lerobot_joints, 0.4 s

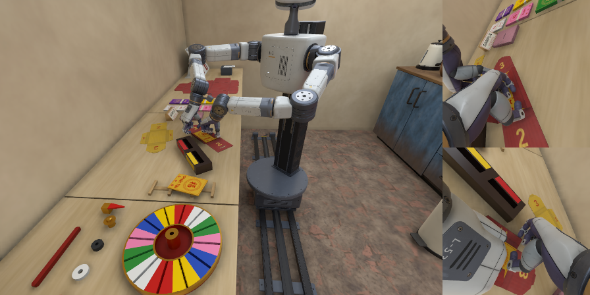R joints 91 33 -107 93 65 -63 71, 598 -123 27, -20 0 -98, 98 -3 -20, 22, tips 17 21 106, 16 74 107, 6 44 74, -10 40 66, -21 39 59. L joints 70 19 -83 80 91 -58 -38, 537 -47 5, 1 4 -100, 3 100 4, 12, tips 17 -27 106, 17 -66 108, 6 -43 74, -10 -40 66, -22 -39 60. Torso joints 614. Base. Camera 1077 698 525, -52 -66 -54, -77 64 -4
{"right_j1.pos": 90.6, "right_j2.pos": 32.6, "right_j3.pos": -107.3, "right_j4.pos": 92.8, "right_j5.pos": 64.5, "right_j6.pos": -62.8, "right_j7.pos": 71.3, "right_grip.pos": 23, "right_thumb_x.pos": 16.6, "right_thumb_y.pos": 21.4, "right_thumb_z.pos": 106.5, "right_index_x.pos": 16.4, "right_index_y.pos": 73.5, "right_index_z.pos": 107.5, "right_middle_x.pos": 6.2, "right_middle_y.pos": 43.6, "right_middle_z.pos": 74.0, "right_ring_x.pos": -9.8, "right_ring_y.pos": 40.0, "right_ring_z.pos": 65.9, "right_little_x.pos": -20.9, "right_little_y.pos": 39.2, "right_little_z.pos": 59.3, "left_j1.pos": 69.9, "left_j2.pos": 18.8, "left_j3.pos": -82.6, "left_j4.pos": 79.7, "left_j5.pos": 91.4, "left_j6.pos": -58.3, "left_j7.pos": -37.8, "left_grip.pos": 13, "left_thumb_x.pos": 17.2, "left_thumb_y.pos": -27.5, "left_thumb_z.pos": 106.1, "left_index_x.pos": 17.4, "left_index_y.pos": -66.1, "left_index_z.pos": 107.5, "left_middle_x.pos": 5.8, "left_middle_y.pos": -43.2, "left_middle_z.pos": 73.8, "left_ring_x.pos": -9.9, "left_ring_y.pos": -40.1, "left_ring_z.pos": 65.8, "left_little_x.pos": -21.5, "left_little_y.pos": -39.3, "left_little_z.pos": 59.7, "t1.pos": 613.8, "forward.pos": 0.0, "left.pos": 0.0, "turn_left.pos": 0.0}

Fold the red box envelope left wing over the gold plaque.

{"right_j1.pos": 90.4, "right_j2.pos": 32.2, "right_j3.pos": -106.8, "right_j4.pos": 91.6, "right_j5.pos": 65.6, "right_j6.pos": -63.0, "right_j7.pos": 70.0, "right_grip.pos": 21, "right_thumb_x.pos": 16.6, "right_thumb_y.pos": 22.1, "right_thumb_z.pos": 106.6, "right_index_x.pos": 17.1, "right_index_y.pos": 70.5, "right_index_z.pos": 106.8, "right_middle_x.pos": 6.2, "right_middle_y.pos": 43.6, "right_middle_z.pos": 74.1, "right_ring_x.pos": -9.9, "right_ring_y.pos": 40.1, "right_ring_z.pos": 66.0, "right_little_x.pos": -21.5, "right_little_y.pos": 39.3, "right_little_z.pos": 59.4, "left_j1.pos": 69.4, "left_j2.pos": 18.1, "left_j3.pos": -83.6, "left_j4.pos": 78.5, "left_j5.pos": 90.6, "left_j6.pos": -58.4, "left_j7.pos": -38.0, "left_grip.pos": 19, "left_thumb_x.pos": 17.1, "left_thumb_y.pos": -27.4, "left_thumb_z.pos": 106.1, "left_index_x.pos": 15.4, "left_index_y.pos": -78.0, "left_index_z.pos": 114.5, "left_middle_x.pos": 5.7, "left_middle_y.pos": -43.3, "left_middle_z.pos": 74.0, "left_ring_x.pos": -10.1, "left_ring_y.pos": -40.6, "left_ring_z.pos": 65.2, "left_little_x.pos": -21.1, "left_little_y.pos": -39.5, "left_little_z.pos": 59.3, "t1.pos": 612.8, "forward.pos": 0.0, "left.pos": 0.1, "turn_left.pos": 0.0}
